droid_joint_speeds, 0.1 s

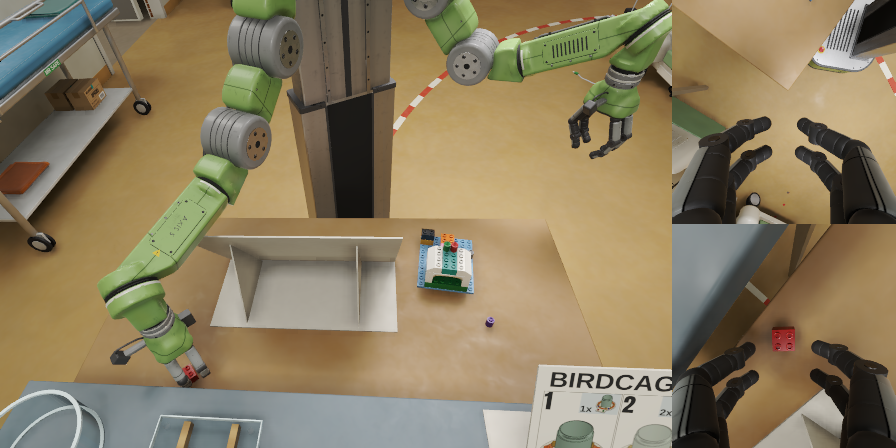R joints 52 13 24 43 151 96 -96, 367 -561 55, 0 0 -100, -97 -26 0, 62, tips 19 -39 146, 18 39 146, -18 39 147, -18 -39 146. L joints 38 -21 48 89 113 156 83, 349 402 230, 0 0 -100, -99 -13 0, 28, tips 18 22 147, 18 -22 147, -18 -21 146, -18 21 146. Torso joints 826. Base. Camera 822 -377 802, -65 22 -73, 39 92 -7

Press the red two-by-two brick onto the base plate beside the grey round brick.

[0.00, 0.00, 0.00, 0.00, 0.00, 0.00, 0.00, 0.51, 0.000, 0.000, 0.000, 0.000, 0.000, 0.000, 0.000, 0.000, 0.000, 0.000, 0.000, 0.000, 0.00, 0.00, 0.00, 0.00, 0.00, 0.00, 0.00, 0.78, 0.000, 0.000, 0.000, 0.000, 0.000, 0.000, 0.000, 0.000, 0.000, 0.000, 0.000, 0.000, 0.000, 0.000, 0.000, 0.00]
